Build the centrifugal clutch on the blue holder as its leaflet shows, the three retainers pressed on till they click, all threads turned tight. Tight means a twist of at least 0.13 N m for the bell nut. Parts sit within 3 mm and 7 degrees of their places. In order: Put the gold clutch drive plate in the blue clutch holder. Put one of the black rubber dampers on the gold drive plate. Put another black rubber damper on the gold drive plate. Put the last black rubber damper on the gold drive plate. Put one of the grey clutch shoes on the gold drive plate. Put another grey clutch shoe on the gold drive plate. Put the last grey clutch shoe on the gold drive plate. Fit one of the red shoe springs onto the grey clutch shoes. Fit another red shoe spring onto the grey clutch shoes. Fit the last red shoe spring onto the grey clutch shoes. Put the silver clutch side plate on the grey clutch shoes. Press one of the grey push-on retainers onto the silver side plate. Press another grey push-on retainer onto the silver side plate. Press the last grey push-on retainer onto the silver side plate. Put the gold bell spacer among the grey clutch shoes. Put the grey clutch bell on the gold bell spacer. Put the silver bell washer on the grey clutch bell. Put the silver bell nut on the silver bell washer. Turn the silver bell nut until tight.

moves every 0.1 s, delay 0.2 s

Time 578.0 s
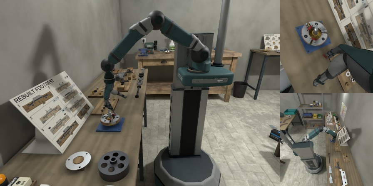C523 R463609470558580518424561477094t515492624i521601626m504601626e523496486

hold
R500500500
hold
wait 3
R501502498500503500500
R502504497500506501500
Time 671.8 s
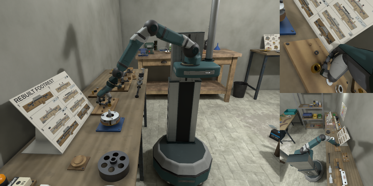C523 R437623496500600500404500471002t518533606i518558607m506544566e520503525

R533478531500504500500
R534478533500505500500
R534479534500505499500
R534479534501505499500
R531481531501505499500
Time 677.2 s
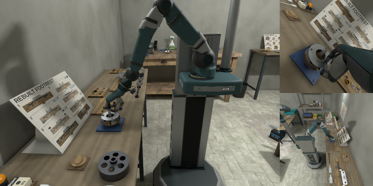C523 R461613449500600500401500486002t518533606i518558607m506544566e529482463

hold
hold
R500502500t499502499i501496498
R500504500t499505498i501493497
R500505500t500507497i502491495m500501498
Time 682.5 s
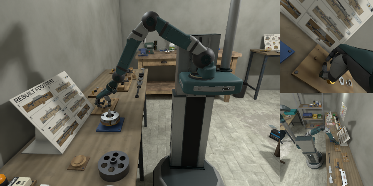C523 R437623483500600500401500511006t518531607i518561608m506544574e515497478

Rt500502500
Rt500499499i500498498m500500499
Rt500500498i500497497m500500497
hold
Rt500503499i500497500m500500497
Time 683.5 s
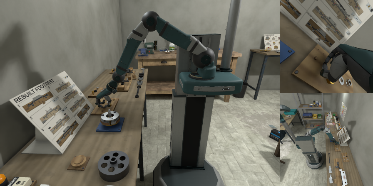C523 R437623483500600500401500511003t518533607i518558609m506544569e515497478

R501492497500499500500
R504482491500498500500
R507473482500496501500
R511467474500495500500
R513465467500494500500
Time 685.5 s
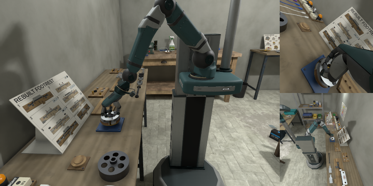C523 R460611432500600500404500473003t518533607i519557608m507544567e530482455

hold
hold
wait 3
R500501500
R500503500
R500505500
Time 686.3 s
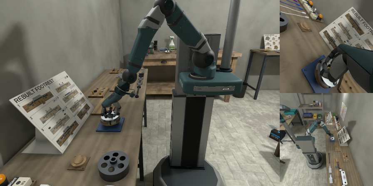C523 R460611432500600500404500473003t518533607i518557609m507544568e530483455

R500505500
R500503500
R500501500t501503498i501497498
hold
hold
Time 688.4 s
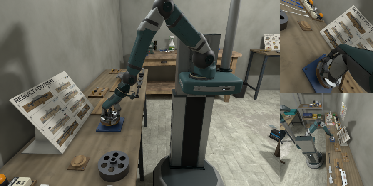C523 R460614432500600500404500473006t517531606i520559607m507545563e528484455

Ri499503500m500499505
Rm500498507
Ri498501500m500499507
Rm500500506
R500497500t500494500i499506500
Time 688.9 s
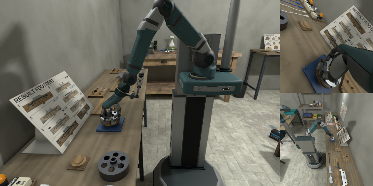C523 R460613432500600500404500473009t517530606i518564607m507543570e528484455

R499487502t499492501i499507500m500501503
R499476505500501500500
R498467513500503500500t499497500
R496463522500505500500
R492473533500508500500
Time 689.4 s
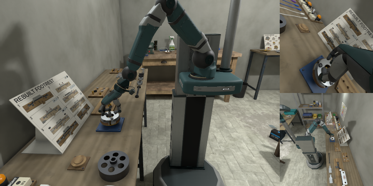C523 R459604434500600500403500475020t516522607i517571607m507544574e534478457

R490486543500510499500
R488495549500511499500
R488499551500511500500
R489503551501510500500
R489508551501510500500
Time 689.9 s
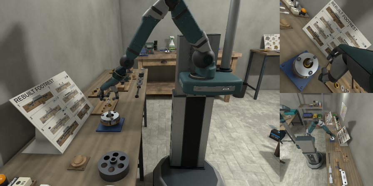C523 R454596456500600499400500493020t516522606i517571607m507544574e537475467

R489515549500510500500
R490522546500509500500
R491529542501508501500
R492532539501507501500
R494529533501506500500
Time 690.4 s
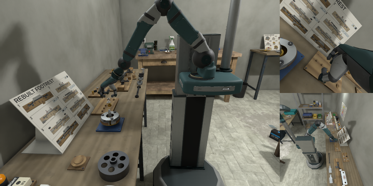C523 R448605480500600500400500510020t516522606i517571607m507544574e529482476

R496524526500505500500
R497517518
R498511512501502501500
R499505507
R500501503
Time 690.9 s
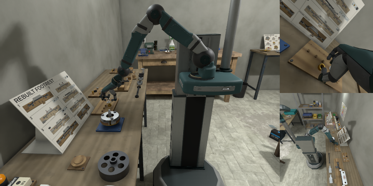C523 R445617492500600500402500518020t516522606i517571607m507544574e521490482

R500500501500500500500
R500500500
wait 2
R501504499
R501508499
R501510500
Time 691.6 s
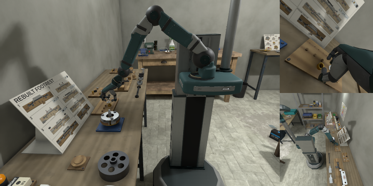C523 R445617493500600500402500518020t516522606i517571607m507544574e521491482

R500510500
R500508500
R500506500
R500503500
hold
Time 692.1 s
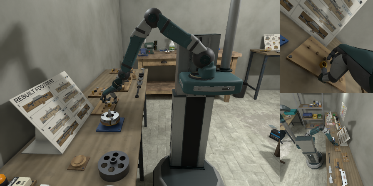C523 R445622492500600500402500518020t516522606i517571607m507544574e518494483

hold
Rt501510500i500495500
hold
Rt501506500i501495500
Rt501500500i501495500
Rt500498500i500495500
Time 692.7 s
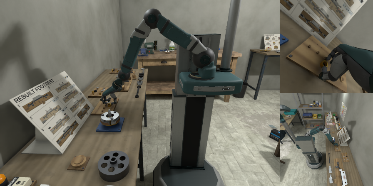C523 R445623492500600500402500518010t517530607i517567608m507544574e518494483

Rt500499500i500496500
Rt500502500i500501500
Rt500500499i500499499
Rt500502499i500497499m500500497
Rt500503499i500495499
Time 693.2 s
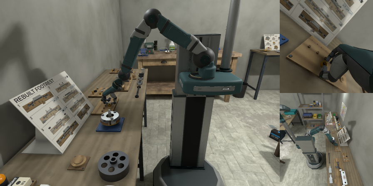C523 R445623492500600500402500518009t517529607i518563608m507544574e518494483

Rm500500497
Ri501496499m500500497
R500501500m500500497
Rm500500497
hold
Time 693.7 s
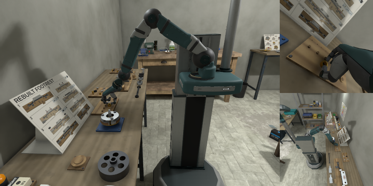C523 R445622492500600500402500518009t517529607i518563608m507544570e518494483

R501496497t500503498m500500497
R502486492500498500500
R502474484500497500500
R504466477500496500500m500500498
R505463473500495500500
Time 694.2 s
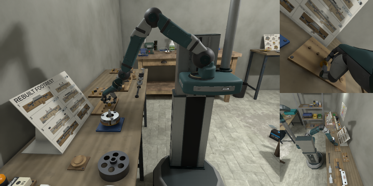C523 R445620491500600500401500517009t517530607i518563608m507544566e520492482

R506464470500494499500
R506468466500493499500
R506474461500492500500
R507482457500491500500
R508490454500491500500
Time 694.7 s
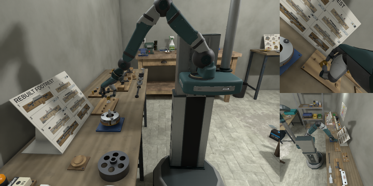C523 R449600475500600500400500505009t517530607i518563608m507544564e533478473

R508496452499491499500
R509500451499490499500
R508502455500491500500
R507505462500492500500
R505507473500495500500
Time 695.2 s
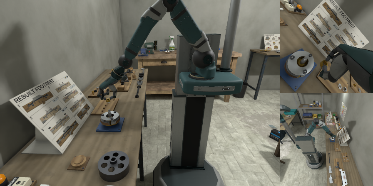C523 R453597451500600500401500488009t517530607i518563608m507544564e537476464

R502509484499497500500
R501508492
hold
hold
hold
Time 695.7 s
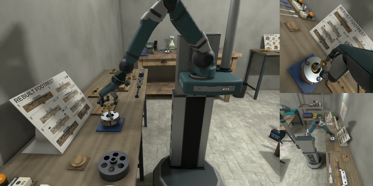C523 R455600441500600500402500481009t517530607i518563608m507544564e535477461

hold
hold
R500500500
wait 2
R500501500
R500502501
R500506501
R500511500
R500517500
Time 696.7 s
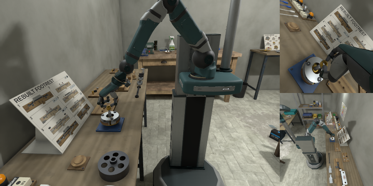C523 R455601441500600500402500481009t517530607i518563608m507544564e534478460

R500520500
R500519500
R500515500
R499511500
R499509500
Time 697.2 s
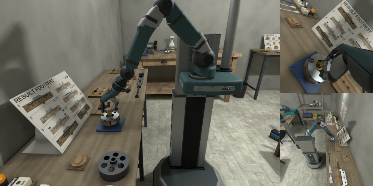C523 R455610441500600500402500481009t517530607i518563608m507544564e528483459

hold
R499501500
Rt501502499i500496497
hold
Ri500497498
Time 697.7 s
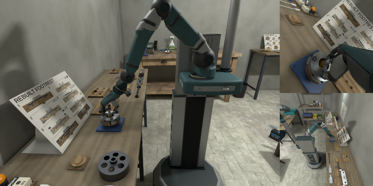C523 R455613441500600500402500481009t517529607i518563608m507544564e527484459

Rt500501499i501499500
Rt499499500i500501501
Rt499497500i500504501
Rt499495499i499506500
Rt499495500i499507500m500499504
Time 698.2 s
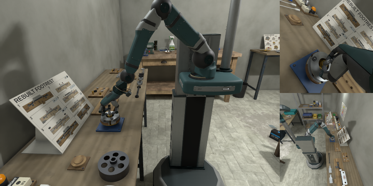C523 R455613441500600500402500481009t518529607i518562608m507544564e526485459

Rt500498499i499504499m500500505
Rm500500506
Rm500500507
hold
hold
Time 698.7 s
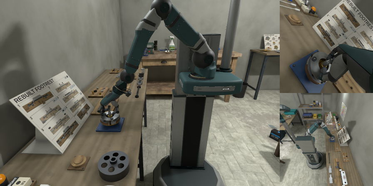C523 R455613441500600500402500481017t517524606i517570608m507544570e526485459

R500492500
R500483500
R500478500
R501480500
R500488500
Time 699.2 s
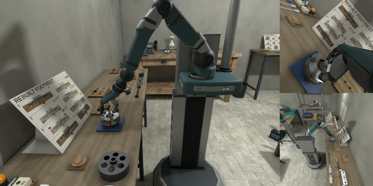C523 R455609441500600500402500481017t517524606i517570607m507543574e530481460

hold
hold
hold
hold
Rt500498504i500504506m499500504
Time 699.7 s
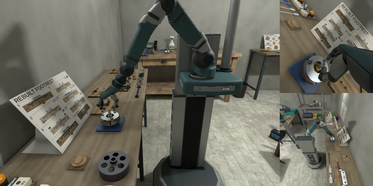C523 R455604441500600500402500481017t517524606i517570607m507543574e532479460

Rt501489513i501515515m498505522
Rt502476518i504527517m498528544
Rt501469513i504527510m501552544
Rt500474504i503518502m502553528
Rt497486499i504506500m501538508
Rt497494498i503504499m500519500
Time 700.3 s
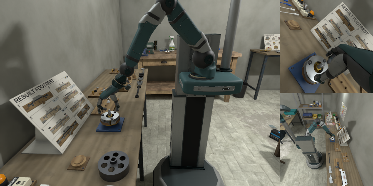C523 R455604441500600500402500481086t519494625i521602625m506587625e532479460

hold
Rm500504500
R500499499500499500500t499508501i500495501m500494500
R502498489500497500500t499518501i500484501m500487500
R505497477500495500500
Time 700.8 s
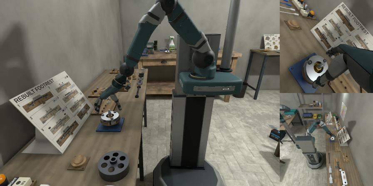C523 R455604441500600500402500480096t516489623i523604624m506605625e532479460

R507496465500493500500t500514500i500488500m500488500
R509495457500491500500t500514500i500488500m500488500
R510495452500490500500t500515500i500487500m500488500
R511496450500490500500t500508500i500488500m500488500
R511498450500490500500t500504500i500495500m500488500
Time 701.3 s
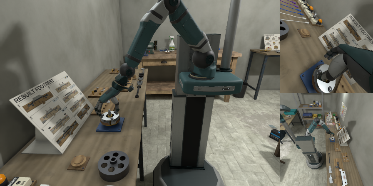C523 R459602423500600500406500467053t515514624i523581625m506585625e535479453

R510498450500490500500t500502500i500495500m500495500
R511500451500490500500m500495500
R511502451499491500500t500503500
R511505450499491500500m500498500
R511508451500491500500t501512498i500494499m500494499
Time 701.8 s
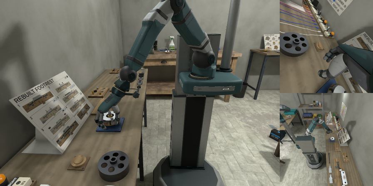C523 R464602400500600501413500451039t515519624i523573625m506574625e536480445

R511511451500491500500t500503500i500498500m500498500
R511513453499492500500t501511498i500494499m500494499
R509512459499493500500t500495501i500503501m500503501
R508509467499494500500
R506506476499496500500
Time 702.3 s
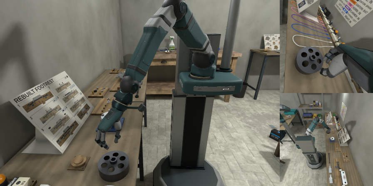C523 R470607373500600501422501437025t516528623i523568625m506568625e535489431

R504504484
R503503492500499500500
R502501497
hold
hold
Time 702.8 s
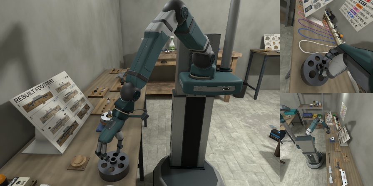C523 R472610365500600500425501434035t515522624i523572626m506573626e535492427

hold
R500504500
R500508500
R500510500
R500510500
R500509500500500501500
R500506500
